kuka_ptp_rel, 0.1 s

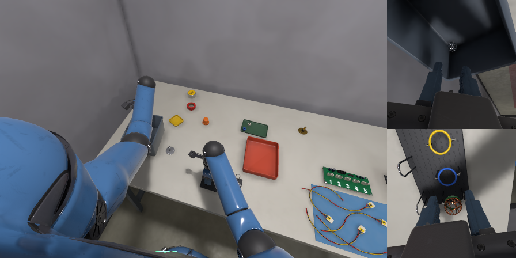R joints -41 25 71 0 -96 124, 461 118 65, 0 0 -100, -99 -12 0, 42. L joints 27 42 55 -22 -109 -62, 529 531 159, -35 21 -91, -51 -86 0, 30. Torso joints 791. Base. Camera 100 32 862, 57 26 -78, 41 -91 0

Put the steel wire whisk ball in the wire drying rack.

R: PTP_REL {A1 0.00, A2 0.02, A3 0.56, A4 0.00, A5 -0.58, A6 0.00}
L: PTP_REL {A1 0.05, A2 -0.08, A3 -0.08, A4 0.01, A5 0.17, A6 0.01}
